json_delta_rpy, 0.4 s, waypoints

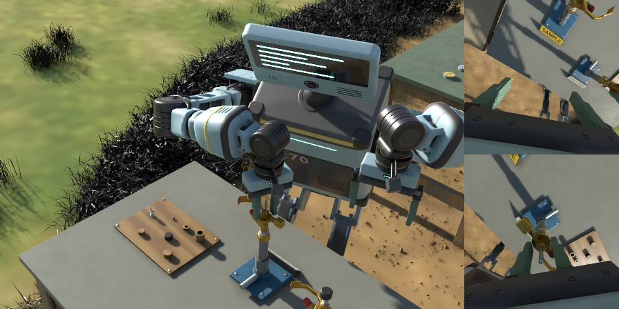R 458 -3 1053, 1 0 -100, 76 -65 0, 34. L 461 258 1165, 0 0 -100, 0 -100 0, 110. Base. Camera 1371 334 1914, -74 -35 -58, -43 90 2

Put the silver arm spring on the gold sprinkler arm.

{"right": {"position": {"x": -35.0, "y": -40.3, "z": 34.8}, "rotation": {"roll": 0.1, "pitch": -0.1, "yaw": -3.2}}, "left": {"position": {"x": -0.1, "y": 0.0, "z": 0.1}}}
